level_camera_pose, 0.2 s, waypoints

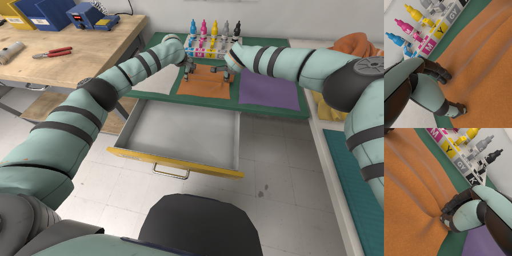R 145 431 504, 0 100 0, 17 0 99, 0, tips 14 41 101, 17 51 105, 3 50 105. L -33 429 551, 0 100 0, -34 0 -94, 51, tips 13 -7 105, 18 -71 106, 3 -71 105. Base. Head 10 46. Camera 1244, -4 87 50, 100 4 0
R536608376500600500517500599000t500500500i500500500m500500500 L492607388500600500466500406051t500500500i500500500m500500500 B500500500 E500500

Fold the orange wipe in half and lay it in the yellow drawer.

Rt502516492i499486494m501491496 L492608388500600500466500406051t500501500
